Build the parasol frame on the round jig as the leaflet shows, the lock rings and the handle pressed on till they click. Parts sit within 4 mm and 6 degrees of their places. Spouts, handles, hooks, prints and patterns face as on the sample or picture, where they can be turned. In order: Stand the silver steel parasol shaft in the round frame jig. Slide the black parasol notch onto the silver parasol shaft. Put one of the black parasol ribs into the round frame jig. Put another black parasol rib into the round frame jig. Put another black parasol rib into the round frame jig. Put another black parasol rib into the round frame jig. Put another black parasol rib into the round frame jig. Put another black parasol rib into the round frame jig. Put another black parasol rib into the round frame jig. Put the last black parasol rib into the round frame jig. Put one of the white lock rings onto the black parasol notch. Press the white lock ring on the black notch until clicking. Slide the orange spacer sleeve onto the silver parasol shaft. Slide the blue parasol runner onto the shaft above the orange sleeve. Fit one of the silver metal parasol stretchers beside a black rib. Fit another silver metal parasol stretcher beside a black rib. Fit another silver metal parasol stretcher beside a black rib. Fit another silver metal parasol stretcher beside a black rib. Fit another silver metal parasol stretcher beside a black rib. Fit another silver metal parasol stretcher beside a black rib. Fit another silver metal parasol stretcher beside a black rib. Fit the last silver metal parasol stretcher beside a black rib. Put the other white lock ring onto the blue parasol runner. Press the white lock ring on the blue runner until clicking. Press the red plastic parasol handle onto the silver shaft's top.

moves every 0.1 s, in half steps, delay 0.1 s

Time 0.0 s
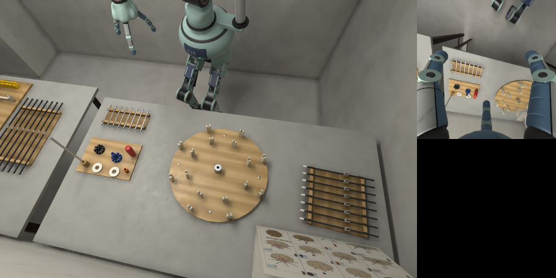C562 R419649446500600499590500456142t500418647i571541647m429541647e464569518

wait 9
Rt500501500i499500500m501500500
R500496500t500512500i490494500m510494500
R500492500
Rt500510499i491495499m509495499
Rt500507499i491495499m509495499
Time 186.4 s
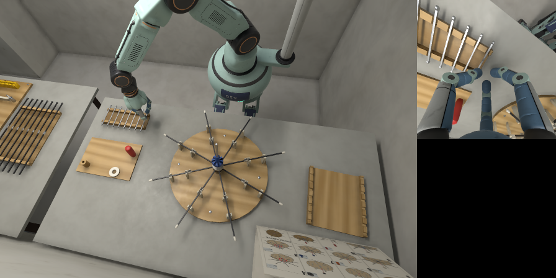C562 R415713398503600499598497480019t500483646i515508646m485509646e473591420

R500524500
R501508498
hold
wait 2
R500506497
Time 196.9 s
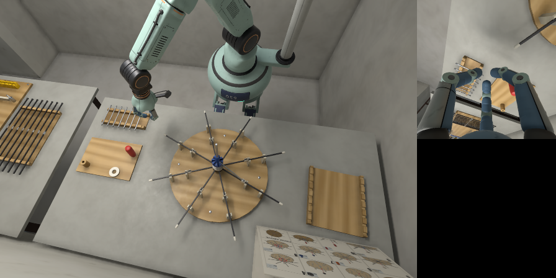C562 R425696386489599507469503405019t500482646i515508646m485509646e492580419

R395522533490568500500
R396524534490566500500
R398526536490566500500
R399526537491566498500
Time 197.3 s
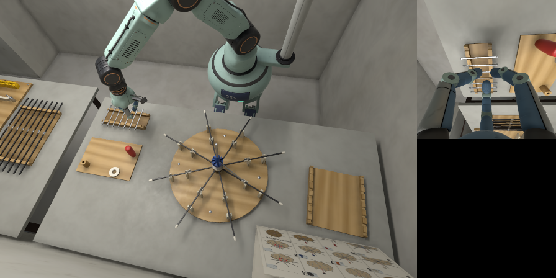C562 R405700393492600504430498429019t500482646i515508646m485509646e476589419

R398526536494568498500
R398528536494568498500
R401530538494568498500
R405534539494564498500
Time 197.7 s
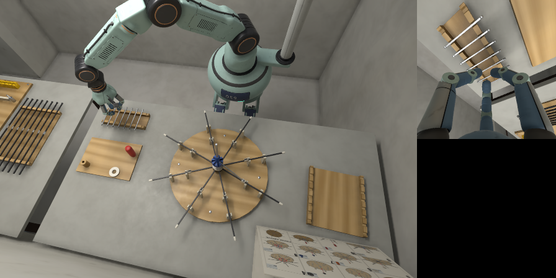C562 R381707402497600502402497478019t500482646i515508646m485509646e459603422

R412542534495560496500
R433546525497546498500
R465546513499524502500
R488534503499508502500
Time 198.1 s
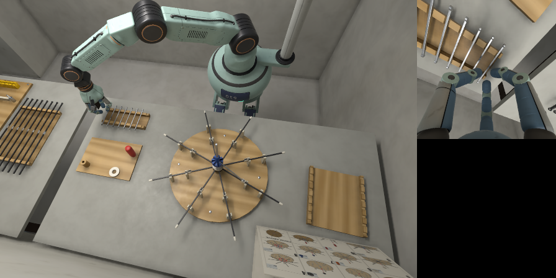C562 R365715408500600499401501516019t500482646i515508646m485509646e444622427

R497516500
hold
R501500498
R501500498
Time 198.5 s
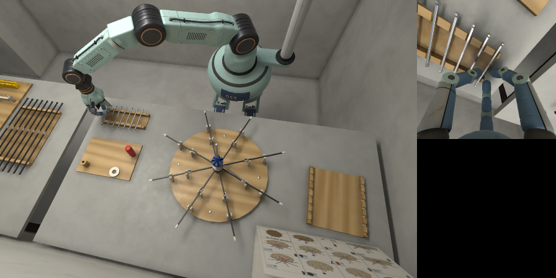C562 R363719409500600499402500519019t500482646i515508646m485509646e442625428

hold
hold
R500504497502500501500
R498510493
R496520492502500501500
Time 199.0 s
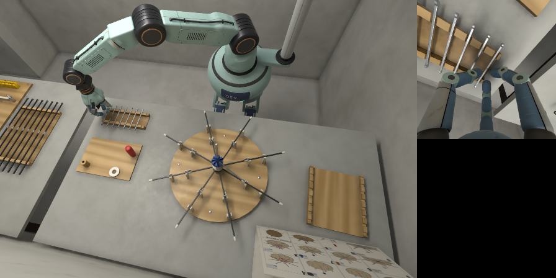C562 R363720408499600499402500519019t500482646i515508646m485509646e442625427

R498526493502500501500
R498522496
R498514499
R500506500
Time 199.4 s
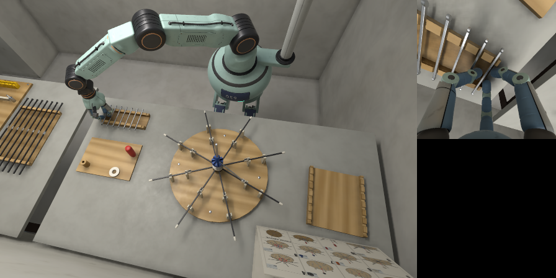C562 R363725407499600500402499519019t500482646i515508646m485509646e441629426

hold
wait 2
Rt500505500i496498500m504498500
hold
Rt500505500m504497500
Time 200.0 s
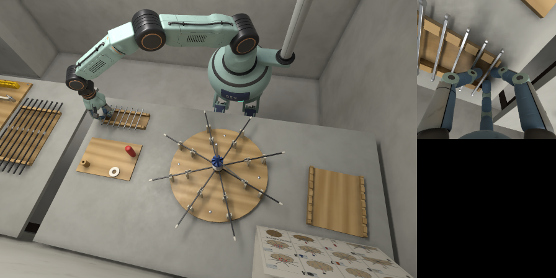C562 R363725407499600500402499519017t500483646i514508646m486509646e441629426

Rt500505500i496498500m504497500
Rt500505500i496498500m504497500
Rt500499500m502499500
Rt500502499i499499499m502498499
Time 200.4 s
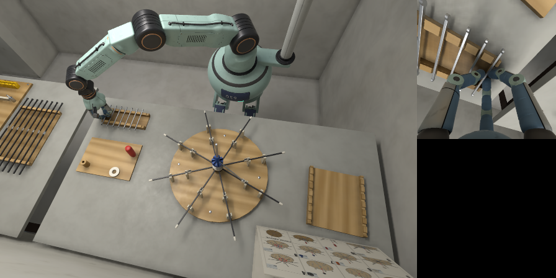C562 R363725407499600500402499519007t500489647i510506647m490506647e441629426

Rt500506497i496496497m505496496
Rt500510495i492494495m509494494
Rt500510495i491494494m509493494
R500488500m508494495
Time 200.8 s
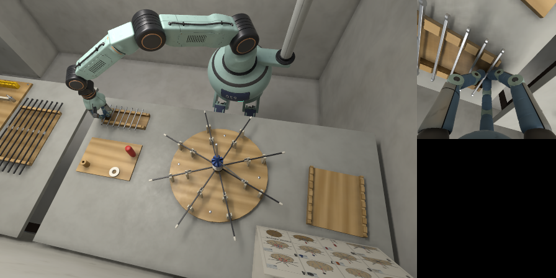C562 R363725407499600500402499519003t500489647i508505646m493505645e441629426

R500466500
R507448498502498501500m508494495
R518442493502494501500
R543448480500484503500
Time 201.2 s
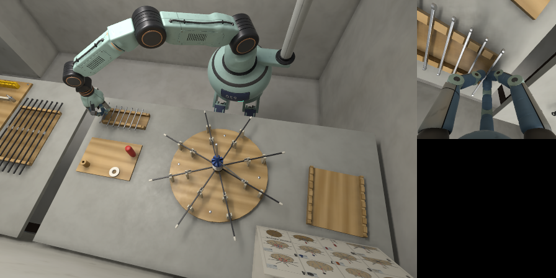C562 R363719407498600501402498519002t500490646i506505645m494505645e443625426

R576468462499472504500
R599482452500464507500
R609490452501460508500
R613494453501460508500
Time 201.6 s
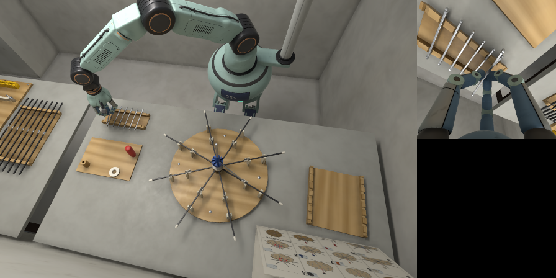C562 R375711401495600500400495504002t500490646i506505645m494505645e455608422

R614496456501460508500
R617494458502460507500
R616490462504462508500
R617488465504462508500
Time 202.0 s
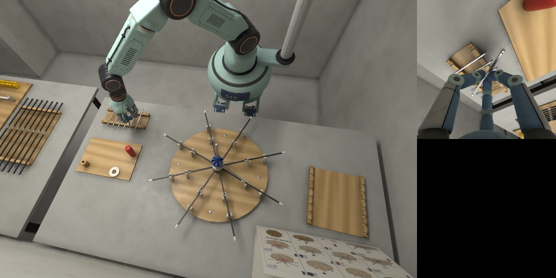C562 R402710390487599498406487470002t500490646i506505645m494505645e472593417

R618488466504464508500
R618486466505464506500
R617484468505464506500
R617482468507462508500
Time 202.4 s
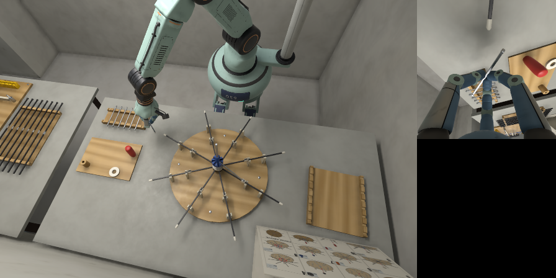C562 R428707382480598497419482445002t500490646i506505645m494505645e490583417

R614482468507464508500
R617482465507464508500
R613482463507464508500
R613482460508462509500
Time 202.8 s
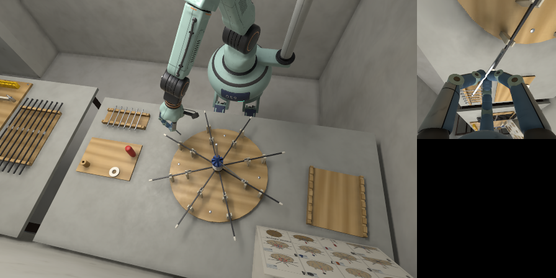C562 R453703375474597496439480424002t500490646i506505645m494505645e505576420

R613482457508464509500
R612484452508462509500
R607486448510462510500
R605488444511462508500
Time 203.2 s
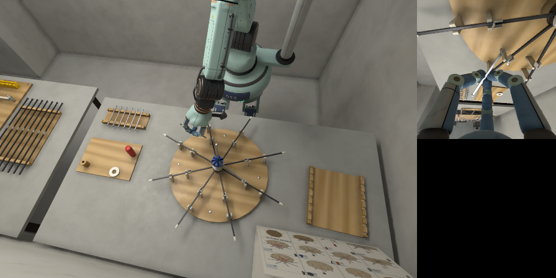C562 R478699365468595493464482408002t500490646i506505645m494505645e515573423

R604490438511462508500
R604492436513462510500
R601494433513462512500
R591500433513462510500
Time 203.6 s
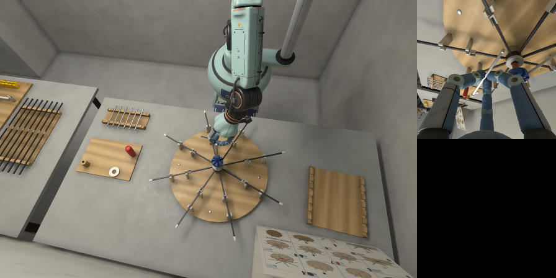C562 R500696352463593492493489401002t500490646i506505645m494505645e521575417

R577510438511468508500
R551522453510476507500
R519532472505486504500
R498530489
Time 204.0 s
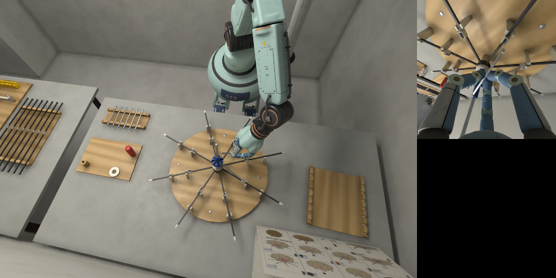C562 R517698339458590491518498402002t500490646i506505645m494505645e528582406

hold
hold
hold
hold
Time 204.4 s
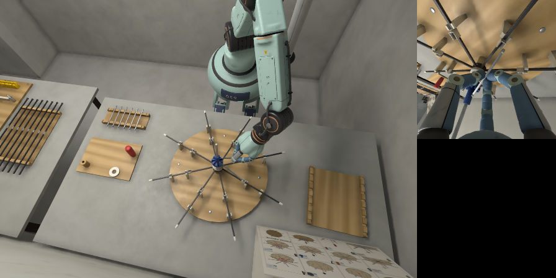C562 R516702338458590490520499402002t500490646i506505645m494505645e528584403

hold
R497504500
R496508502
R493512502
R493514502
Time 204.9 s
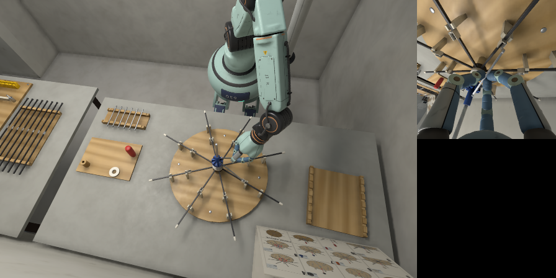C562 R516702338458590490520499402002t500490646i506505645m494505645e528584403

R496518502
R499518502
R500514500
R500510500
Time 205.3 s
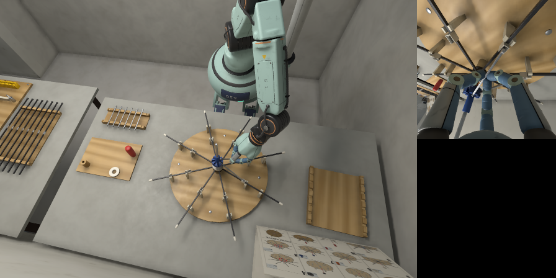C562 R515706338458590490520499402002t500490646i506505645m494505645e528585401

hold
hold
hold
hold
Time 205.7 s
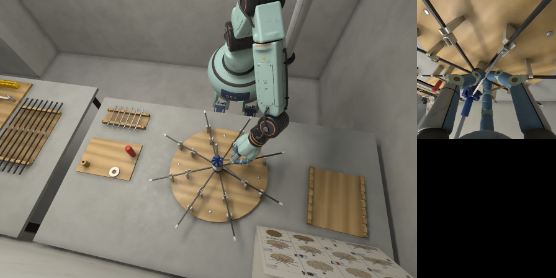C562 R515707338458590490520499402002t500490646i506505645m494505645e528586400

hold
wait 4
Rt500507496i494495496m506495496
Rt500502498i500498499m500498499
Rt500495500i506502501m493502501
